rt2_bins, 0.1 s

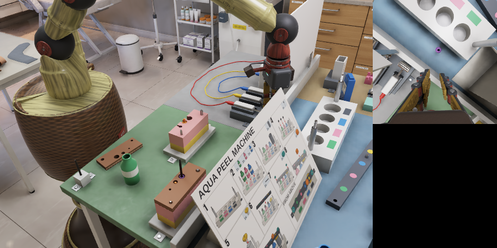R 765 -34 987, -1 0 -100, 37 -93 -1, 25. Base. Camera 743 -865 1569, -24 77 -60, 97 24 -7

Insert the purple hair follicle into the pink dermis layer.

0 145 132 125 128 128 130 206 128 128 128
